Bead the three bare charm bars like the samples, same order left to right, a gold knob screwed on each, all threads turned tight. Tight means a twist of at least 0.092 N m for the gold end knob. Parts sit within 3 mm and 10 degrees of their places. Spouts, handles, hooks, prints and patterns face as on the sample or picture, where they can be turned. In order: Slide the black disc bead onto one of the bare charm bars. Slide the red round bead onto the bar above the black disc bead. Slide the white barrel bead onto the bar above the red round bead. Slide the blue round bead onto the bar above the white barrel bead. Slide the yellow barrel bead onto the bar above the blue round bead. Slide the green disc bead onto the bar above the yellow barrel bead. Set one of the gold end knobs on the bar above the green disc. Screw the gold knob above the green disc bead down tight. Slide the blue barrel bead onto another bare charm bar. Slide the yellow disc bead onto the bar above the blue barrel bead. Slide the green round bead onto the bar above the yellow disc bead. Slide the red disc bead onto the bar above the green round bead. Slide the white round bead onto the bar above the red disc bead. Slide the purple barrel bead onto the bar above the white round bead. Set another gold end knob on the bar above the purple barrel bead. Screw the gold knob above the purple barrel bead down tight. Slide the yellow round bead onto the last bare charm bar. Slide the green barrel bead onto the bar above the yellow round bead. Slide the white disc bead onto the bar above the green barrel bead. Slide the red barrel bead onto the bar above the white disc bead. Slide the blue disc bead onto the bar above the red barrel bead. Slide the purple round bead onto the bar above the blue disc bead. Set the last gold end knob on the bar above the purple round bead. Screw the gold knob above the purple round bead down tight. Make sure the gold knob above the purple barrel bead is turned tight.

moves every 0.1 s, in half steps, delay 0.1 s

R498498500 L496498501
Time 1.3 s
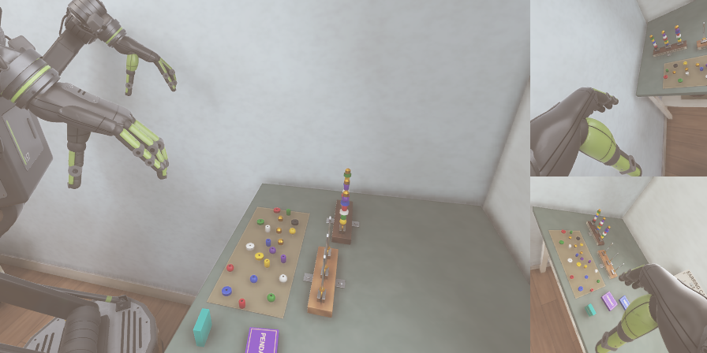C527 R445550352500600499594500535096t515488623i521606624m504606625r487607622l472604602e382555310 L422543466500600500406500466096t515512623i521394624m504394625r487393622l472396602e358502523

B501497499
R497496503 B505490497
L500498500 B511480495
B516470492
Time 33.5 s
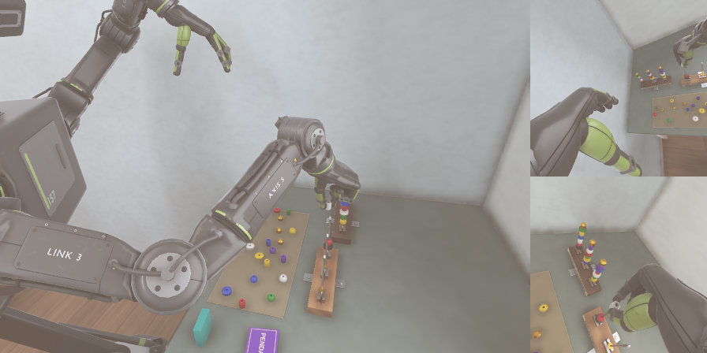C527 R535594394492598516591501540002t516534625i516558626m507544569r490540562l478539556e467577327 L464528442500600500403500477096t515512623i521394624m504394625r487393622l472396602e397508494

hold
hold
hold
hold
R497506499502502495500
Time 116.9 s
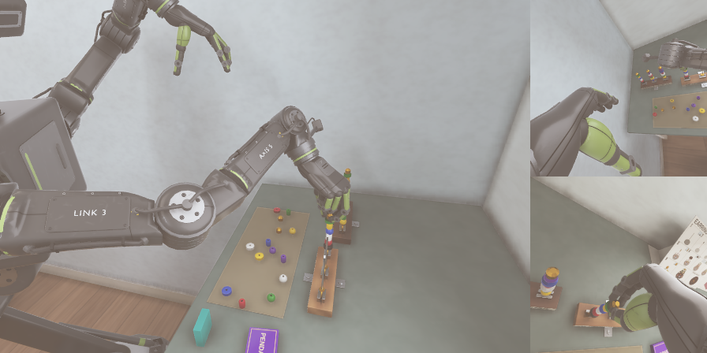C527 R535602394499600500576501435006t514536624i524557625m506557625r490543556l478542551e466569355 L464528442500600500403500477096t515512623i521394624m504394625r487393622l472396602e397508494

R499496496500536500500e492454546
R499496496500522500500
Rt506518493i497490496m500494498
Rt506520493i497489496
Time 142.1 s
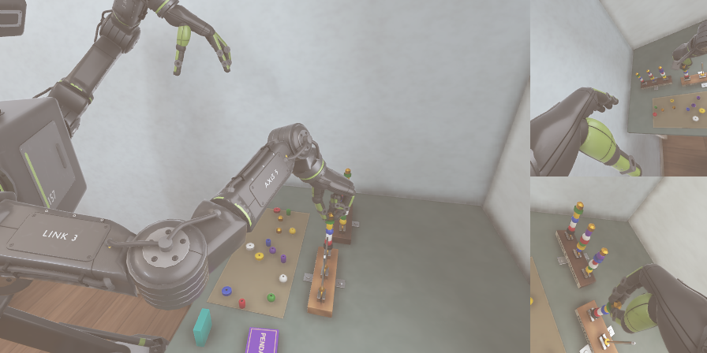C527 R534602394500600501594500534006t513537624i524555625m505561626r490541557l478542551e469569323 L464528442500600500403500477096t515512623i521394624m504394625r487393622l472396602e397508494

R500496494498518501500r500501499
R502498493498528501500e504488518
R502498493500522500500
hold
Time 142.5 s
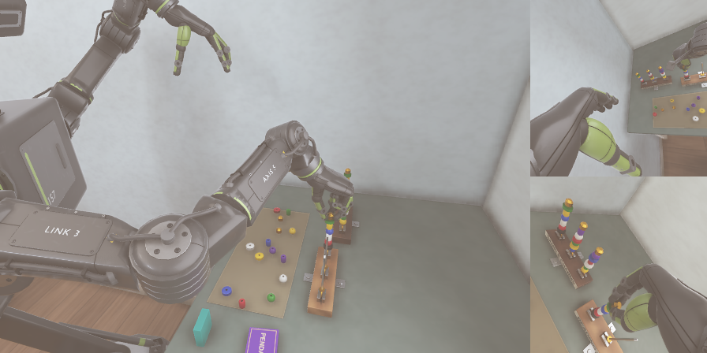C527 R534602395500600500598500521006t512537624i524555625m505561627r490542556l478542551e469568325 L463528442500600500403500477096t515512623i521394624m504394625r487393622l472396602e397508494

Rt508521491r499501499
hold
R499498496500500500500
hold
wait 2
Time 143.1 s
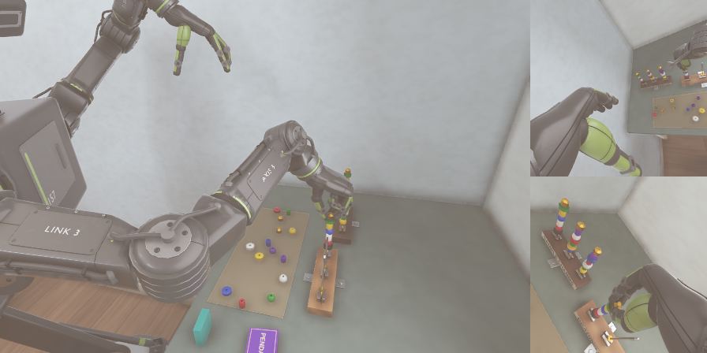C527 R534602395500600501598500520006t513537623i524554625m505561626r489543556l478542551e469568325 L464528442500600500403500477096t515512623i521394624m504394625r487393622l472396602e397508494

R499498498500500500500t509521491m500484492
hold
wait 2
Rt505520492m500485493
R499496492498498501500t497506498i499497499m501493497
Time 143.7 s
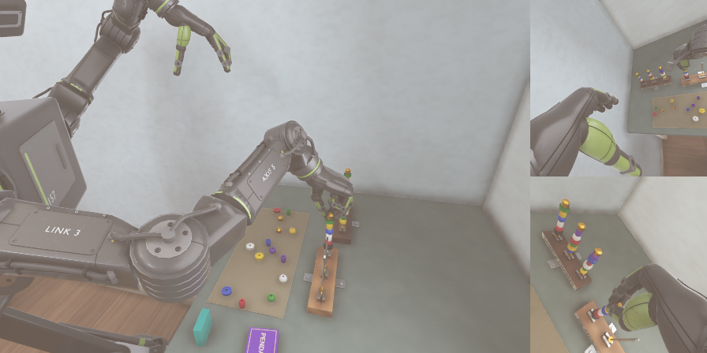C527 R535602395500600501598499520000t524544621i523553624m505559626r489543556l478542551e469568326 L464528442499600500403499477096t515512623i521394624m504394625r487393622l472396602e397508494

R498496490499494503500t493493502i501502500m500502500
R498496490499486503500t493490502i501504501m500504501
R498496490500478500500t493489501i500506500m499506500
R501496491500464500500t494490501i500510501m500507500r500498502l500499502
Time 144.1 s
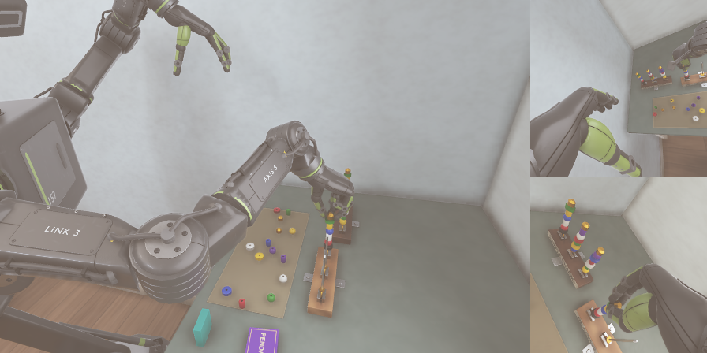C527 R534602394500600500595500530011t518534623i524558625m505563626r489543556l478542551e469568324 L463528442500600500403500477096t515512623i521394624m504394625r487393622l472396602e397508494

R500498496500450500500t497494501i500509500m501503499r500499504
R499498498500442500500i500507500r501497505l501498505
R498498501502444499500i500501500r500499506l501499503
R498496501502466499500m501499500l501498504
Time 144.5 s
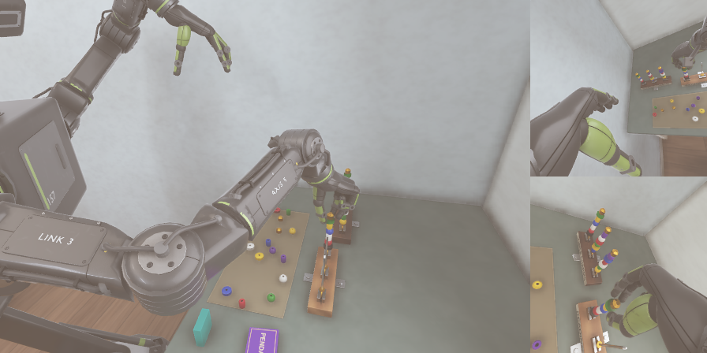C527 R535602394500600500576500565024t515528624i524567625m506566626r490540561l478540555e469569321 L464528442500600500403500477096t515512623i521394624m504394625r487393622l472396602e397508494

R497496499r500500504
R497496499500498500500l501499503
Rr500500502
hold
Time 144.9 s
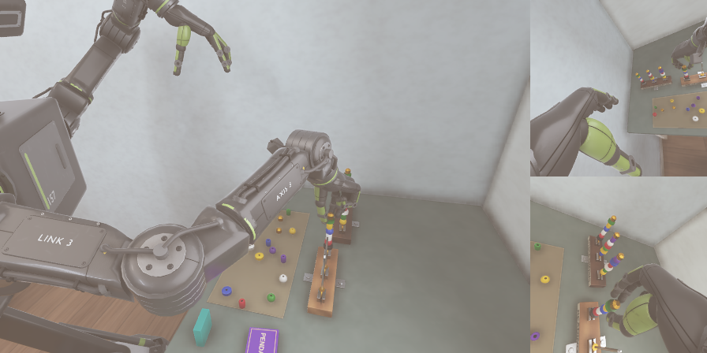C527 R535601394500600500573500569022t515528624i524566625m506565626r490540565l479539559e469569321 L464528442500600500403500477096t515512623i521394624m504394625r487393622l472396602e397508494

Rt500505500i500495500m500494500
hold
R498498501i500494500m500494500
Rt500504500i500494500m500494500
Rt500504500i500494500m500499499
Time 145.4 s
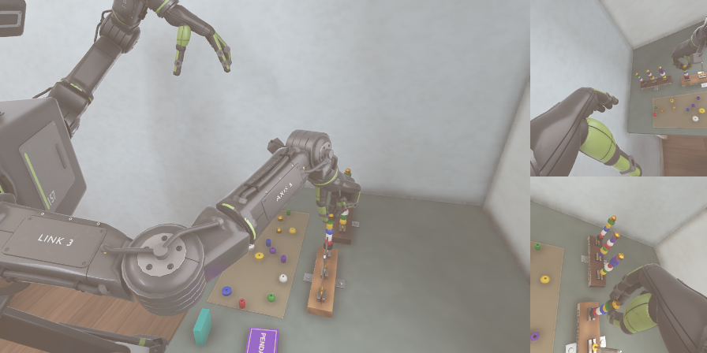C527 R535601394500600500573500569012t515533624i524560626m506560626r490540566l479539559e469569322 L464528442500600500403500477096t515512623i521394624m504394625r487393622l472396602e397508494

Rt499500500i500498500m500498499
Rt501508497i499495498m499494497r500500499l500501500
Rt502516494i498492496m499490496r500500497l500500498
Rt502516494l501500497
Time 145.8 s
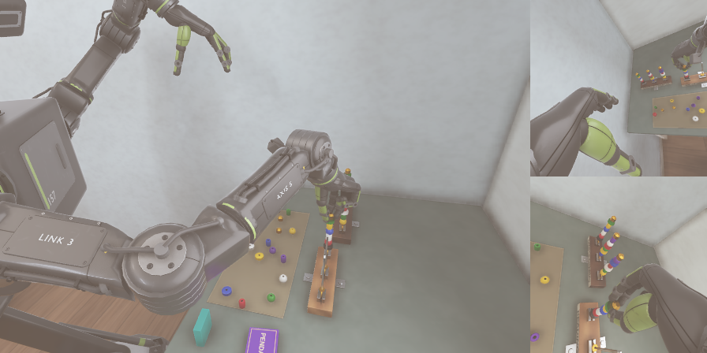C527 R535601394500600500573500569008t515535624i524557625m506558626r490540565l479539558e469569322 L464528442500600500403500477096t515512623i521394624m504394625r487393622l472396602e397508494

Rt502516495i498492497m500490496r500500497l501500497
Rr500500497l501501497
hold
R497498499501504502500t501517494i498491497r500500497l500500498
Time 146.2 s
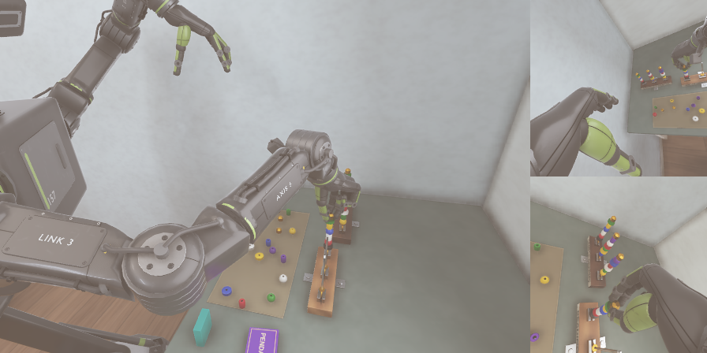C527 R535601394500600500573500569008t516535624i524557625m506558626r490540561l479540555e469569321 L464528442500600500403500477096t515512623i521394624m504394625r487393622l472396602e397508494

R497498499501524502500t501515494i498492497l500500498
R497498499500544500500r500501497l500500498
R497498499500554500500l500501498
R497498499500552500500t503518494i498491497m499489496e503490514
